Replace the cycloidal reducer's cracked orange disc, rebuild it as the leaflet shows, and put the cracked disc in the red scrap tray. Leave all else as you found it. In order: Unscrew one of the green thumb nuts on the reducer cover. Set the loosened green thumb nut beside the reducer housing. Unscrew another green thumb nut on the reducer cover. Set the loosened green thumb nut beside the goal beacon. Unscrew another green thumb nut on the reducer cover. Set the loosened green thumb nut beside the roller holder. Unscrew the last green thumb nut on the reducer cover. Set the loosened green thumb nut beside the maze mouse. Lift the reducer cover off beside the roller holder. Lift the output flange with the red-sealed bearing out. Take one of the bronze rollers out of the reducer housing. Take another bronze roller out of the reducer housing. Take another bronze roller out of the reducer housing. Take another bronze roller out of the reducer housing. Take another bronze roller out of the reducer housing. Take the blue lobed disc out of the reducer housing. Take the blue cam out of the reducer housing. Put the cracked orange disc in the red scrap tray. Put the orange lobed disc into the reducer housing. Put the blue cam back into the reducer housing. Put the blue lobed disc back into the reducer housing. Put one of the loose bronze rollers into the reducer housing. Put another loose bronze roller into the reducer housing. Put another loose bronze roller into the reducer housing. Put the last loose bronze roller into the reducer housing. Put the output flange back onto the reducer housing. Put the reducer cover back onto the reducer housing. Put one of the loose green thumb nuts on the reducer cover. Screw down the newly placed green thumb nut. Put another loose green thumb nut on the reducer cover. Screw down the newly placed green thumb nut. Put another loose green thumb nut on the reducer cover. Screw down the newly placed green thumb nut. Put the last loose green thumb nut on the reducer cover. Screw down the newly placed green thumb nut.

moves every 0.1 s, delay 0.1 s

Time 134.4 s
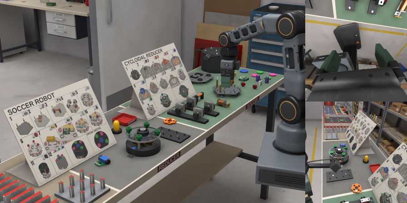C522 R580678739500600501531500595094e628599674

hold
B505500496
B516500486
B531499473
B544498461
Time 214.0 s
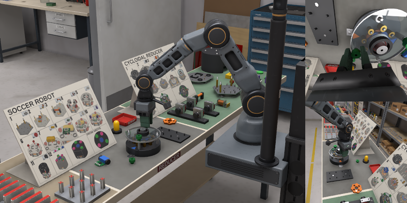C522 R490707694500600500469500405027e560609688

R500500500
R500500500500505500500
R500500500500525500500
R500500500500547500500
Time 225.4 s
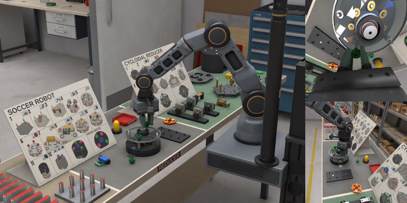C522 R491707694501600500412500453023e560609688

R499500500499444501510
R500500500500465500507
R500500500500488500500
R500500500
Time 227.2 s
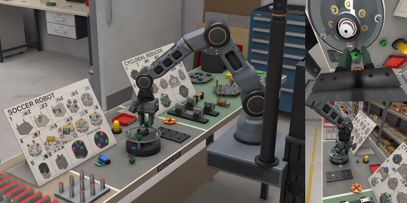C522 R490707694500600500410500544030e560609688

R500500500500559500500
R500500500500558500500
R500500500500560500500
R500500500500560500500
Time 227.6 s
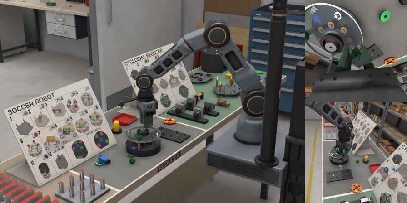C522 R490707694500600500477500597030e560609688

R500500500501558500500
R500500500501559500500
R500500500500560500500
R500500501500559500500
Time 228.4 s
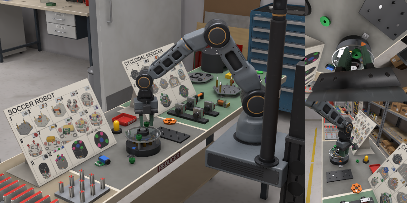C522 R490707694500600500600500501030e560609688

R500500500500559500500
R501500500500554500488
R500500500500535500500
hold
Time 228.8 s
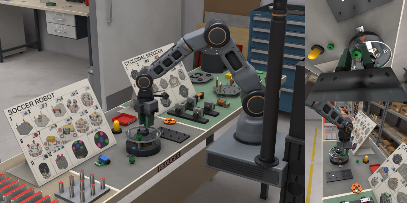C522 R490707694500600500565500424030e560609688

hold
R500500501500500500500
hold
R500500501500496500500
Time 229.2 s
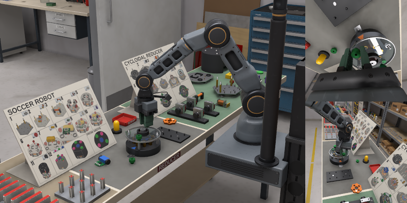C522 R490707694500600500556500417023e560609688

R500500501500475500500
R500500501500453500500
R500500501500443500500
R500500501500440500500
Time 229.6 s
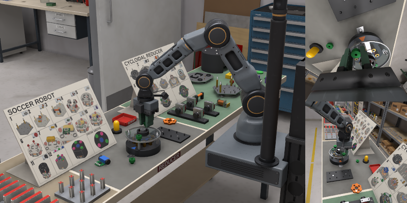C522 R490707694500600500581500442023e560609688

R500500501499440500500
R500500501499440500500
R499500501500441500500
R499500501500441500500
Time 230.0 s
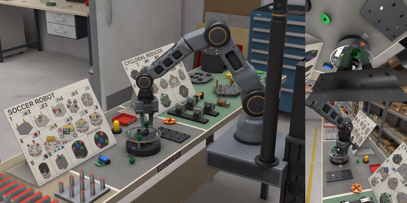C522 R491707694500600500596500528023e560609688

R499500501500439500500
R499500501500440500500
R499500501499440500500
R499500500499439500500
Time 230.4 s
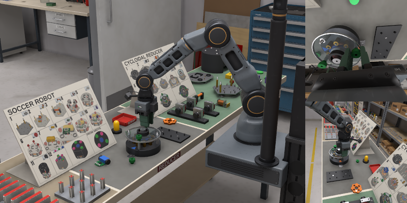C522 R491707694500600500539500592023e560609688

R499500500499440500500
R499500500499440501500
R499500500499440501500
R499500500499441500500
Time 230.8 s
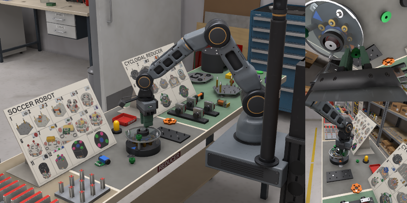C522 R491707694500600500452500588023e561609688

R499500500500441500500
R499500499500441500500
R499500499499441500500
R499500499499440500500
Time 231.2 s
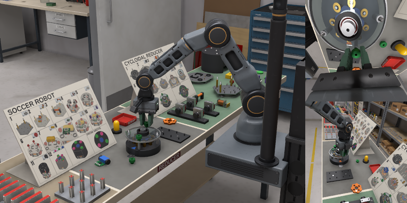C522 R491706694500600500402500518023e560609688

R499500499499441500500
R500500499499441500500
R500500499499441500500
R500500499499445500510
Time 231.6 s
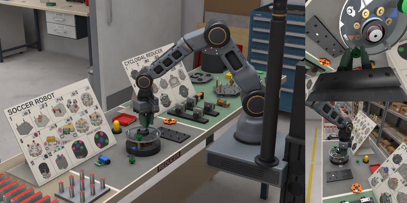C522 R490706694500600500425500434023e560609688

R500500500499465500507
R500500500500488501500
hold
R500500500500504500500
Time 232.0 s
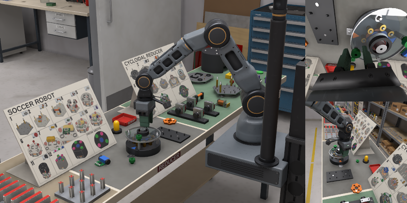C522 R490706694500600500469500405032e560609688

R500500501500525500500
R500500501500547500500
R501500500500558500500
R500500500500559500500
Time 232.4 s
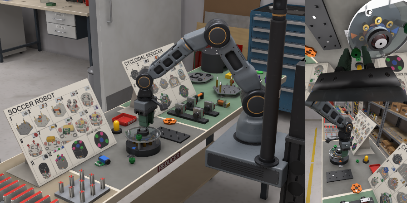C522 R490706694500600500437500423030e560609688

R500500500500559500500
R500500500501558500500
R500500500501559500500
R500500500500559500500
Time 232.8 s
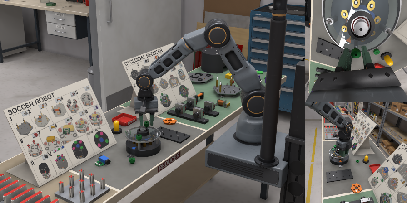C522 R490706694500600500400500501030e561609688

R500500500500559500500
R500500499500559500500
R500500499500559500500
R500500500500559499500
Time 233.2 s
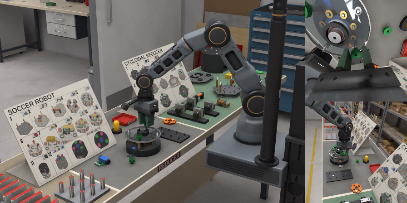C522 R490707694500600500438500579030e561609688

R500500501500558499500
R500500500501559500500
R500500500501559500500
R500500500500558500500
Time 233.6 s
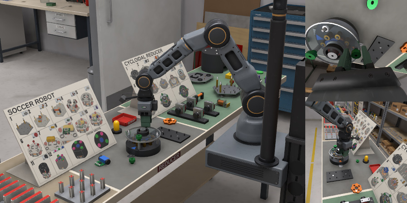C522 R490707694500600500523500597030e560609688

R500500500500559500500
R500500500501559500500
R500500500501559500500
R500500500500558500500
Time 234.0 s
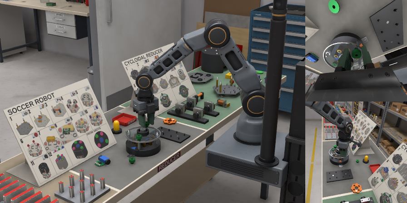C522 R490707694500600500590500543030e560609688

R500500500500559500500
R500500500501560500500
R500500500501559500500
R500500500500554500488
